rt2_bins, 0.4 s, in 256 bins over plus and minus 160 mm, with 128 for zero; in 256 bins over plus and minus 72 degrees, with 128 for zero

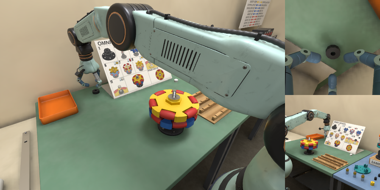R 696 -33 51, 9 -10 -99, 99 6 9, 48, tips 0 -32 133, 28 16 133, -28 16 132. Base. Camera 41 247 376, 61 -60 -51, -71 -71 -2

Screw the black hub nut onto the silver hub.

0 129 128 118 128 128 128 169 128 128 128 128 128 128 128 128 128 128 128 128
